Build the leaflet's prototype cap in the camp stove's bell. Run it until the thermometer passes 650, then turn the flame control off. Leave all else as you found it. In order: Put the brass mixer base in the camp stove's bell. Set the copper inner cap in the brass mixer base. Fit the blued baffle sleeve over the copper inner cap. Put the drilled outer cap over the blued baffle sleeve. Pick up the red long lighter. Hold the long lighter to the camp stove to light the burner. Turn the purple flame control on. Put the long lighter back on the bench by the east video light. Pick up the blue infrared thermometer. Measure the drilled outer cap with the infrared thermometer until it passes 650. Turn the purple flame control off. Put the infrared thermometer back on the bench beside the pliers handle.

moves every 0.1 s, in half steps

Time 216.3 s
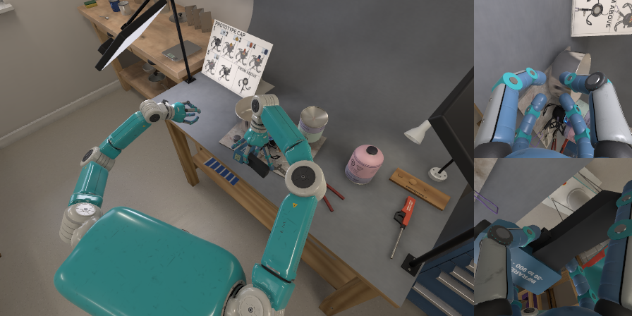C552 R503687391480595474443468424041t500472623i589500615m500527623r416500618e536641336 L443692460564555554484441579026t500519623i520500623m500480623r480500623e353692396

hold
hold
hold
hold
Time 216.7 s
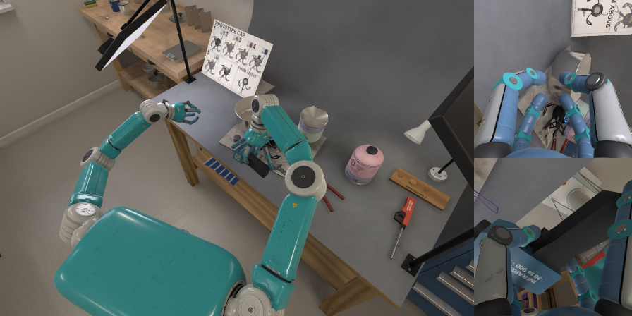C552 R503687391480595474443468424041t500472623i589500615m500527623r416500618e536641336 L443692460564555554484441579026t500519623i520500623m500480623r480500623e353692396

hold
hold
hold
hold
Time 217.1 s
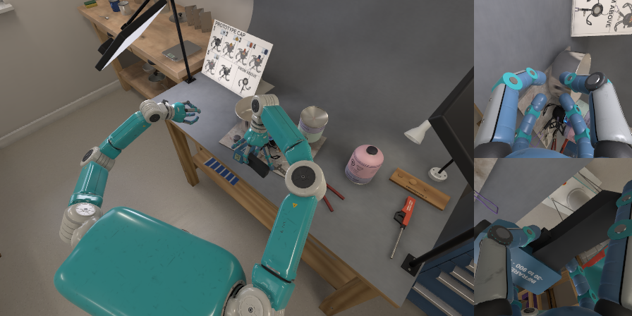C552 R503687391480595474443468424041t500472623i589500615m500527623r416500618e536641336 L443692460564555554484441579026t500519623i520500623m500480623r480500623e353692396

hold
hold
hold
hold
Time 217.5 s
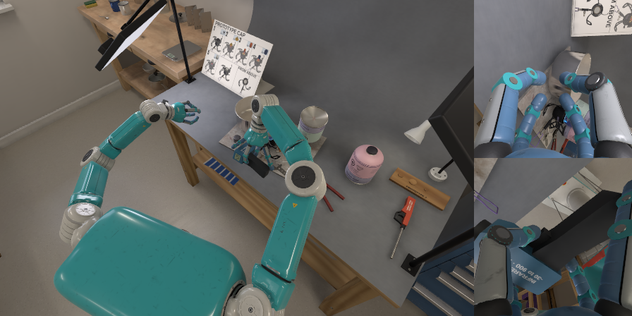C552 R503687391480595474443468424041t500472623i589500615m500527623r416500618e536641336 L443692460564555554484441579026t500519623i520500623m500480623r480500623e353692396

hold
hold
hold
hold
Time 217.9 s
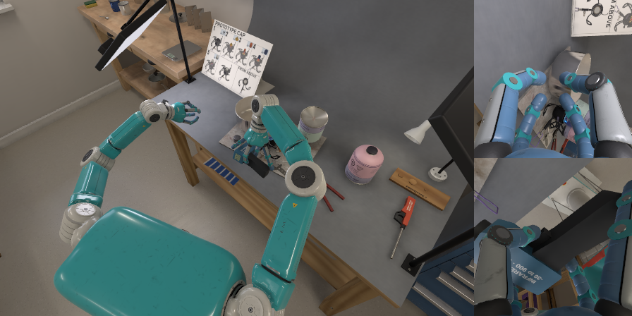C552 R503687391480595474443468424041t500472623i589500615m500527623r416500618e536641336 L443692460564555554484441579026t500519623i520500623m500480623r480500623e353692396

hold
hold
hold
hold
